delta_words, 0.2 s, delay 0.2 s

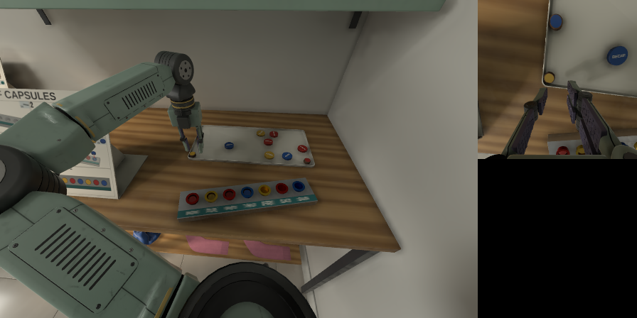R -155 380 453, 1 100 -1, 100 -1 5, 34. Base. Head 6 45. Camera 1248, 0 70 71, 100 0 0

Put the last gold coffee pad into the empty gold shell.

R left 17 down 12 away 15 tipaway 1 ccw 8
